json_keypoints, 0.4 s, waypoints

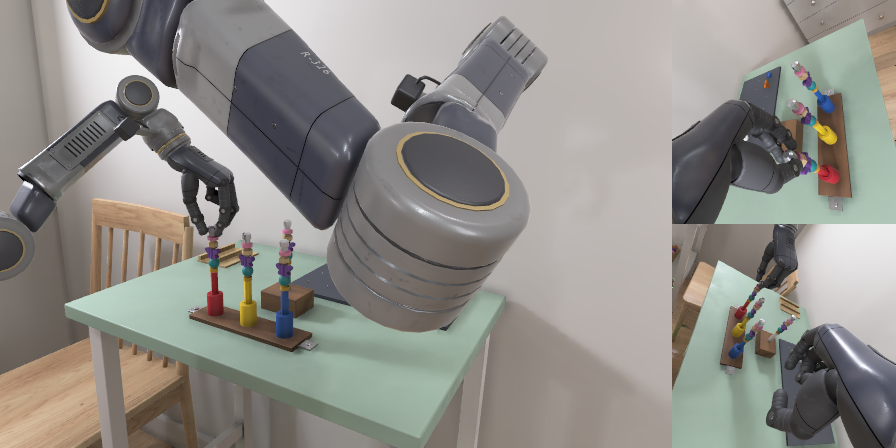R 360 -301 242, 6 16 -98, 34 92 17, 14, tips 17 27 106, 17 67 108, 6 44 74, -10 40 66, -21 39 59. L 380 19 168, 1 -3 -100, -44 90 -3, 7, tips 21 -36 124, 25 -62 126, 6 -54 124, -10 -43 56, -22 -42 51. Base. Camera -215 -558 391, 84 47 -26, 49 -87 2
{"right": {"points": [352.1, -320.4, 360.0, 354.0, -316.7, 238.9, 365.5, -285.6, 244.8], "thumb": [17.1, 26.8, 106.4], "index": [17.2, 67.5, 108.0], "middle": [6.0, 43.5, 73.9], "ring": [-9.6, 40.3, 65.7], "little": [-21.2, 38.7, 59.5]}, "left": {"points": [379.0, 22.8, 287.6, 374.1, 31.5, 167.2, 386.0, 6.8, 168.1], "thumb": [21.1, -35.7, 124.5], "index": [24.6, -61.8, 126.2], "middle": [5.6, -54.5, 123.8], "ring": [-9.7, -43.3, 55.7], "little": [-21.8, -41.6, 50.8]}, "base": [0.0, 0.0, 0.000]}

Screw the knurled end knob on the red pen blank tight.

{"right": {"points": [351.4, -321.0, 360.3, 352.8, -316.8, 239.2, 364.6, -285.6, 245.2], "thumb": [17.1, 26.9, 106.3], "index": [17.2, 67.3, 107.9], "middle": [5.8, 43.7, 73.7], "ring": [-9.7, 41.3, 65.8], "little": [-21.9, 39.4, 58.6]}, "left": {"points": [374.9, 19.5, 287.6, 359.8, 24.5, 167.1, 396.9, 11.8, 168.3], "thumb": [15.9, -30.7, 124.4], "index": [23.6, -64.8, 125.2], "middle": [6.6, -66.5, 125.6], "ring": [-9.7, -41.0, 60.1], "little": [-21.9, -40.4, 55.1]}, "base": [-0.3, 0.0, 0.000]}
